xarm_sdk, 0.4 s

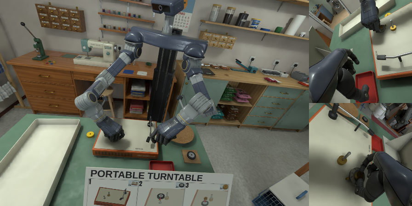R 599 -29 64, 1 0 -100, -13 99 0, 7, tips 15 31 106, 20 62 109, 6 45 63, -10 42 56, -22 42 51. L 571 210 151, 0 -1 -100, -65 76 -1, 39, tips 15 -10 115, 15 -84 116, 6 -43 74, -10 -40 66, -21 -39 60. Base. Camera 1001 256 634, -80 -21 -56, -35 93 14
right.set_servo_cartesian([598.8, -29.1, 63.9, 179.9, 0.7, -172.8])
right.set_gripper_position(66)
right.move_thumb(14.6, 31.2, 106.4)
right.move_index(20.2, 61.9, 108.6)
right.move_middle(6.3, 45.3, 62.6)
right.move_ring(-9.8, 42.0, 56.0)
right.move_little(-22.0, 41.9, 50.8)
left.set_servo_cartesian([571.5, 210.0, 150.9, -179.7, -0.3, -139.4])
left.set_gripper_position(348)
left.move_thumb(14.9, -9.5, 114.7)
left.move_index(15.3, -84.2, 115.6)
left.move_middle(6.4, -43.5, 74.4)
left.move_ring(-10.0, -40.1, 65.9)
left.move_little(-21.1, -39.1, 59.7)
base.move(0.0, 0.0, 0.0)

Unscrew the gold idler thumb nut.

right.set_servo_cartesian([595.9, -31.4, 62.0, 180.3, 0.5, -189.1])
right.set_gripper_position(127)
right.move_thumb(16.0, 25.6, 106.4)
right.move_index(17.2, 67.0, 107.7)
right.move_middle(6.3, 44.6, 63.3)
right.move_ring(-9.2, 42.0, 56.1)
right.move_little(-21.3, 41.1, 51.4)
left.set_servo_cartesian([570.5, 209.2, 151.8, -179.7, -0.2, -139.4])
left.move_thumb(14.9, -9.4, 114.7)
left.move_middle(6.3, -43.7, 73.8)
left.move_ring(-10.4, -40.2, 66.2)
left.move_little(-20.8, -39.1, 59.8)
base.move(-0.1, -0.1, 0.0)
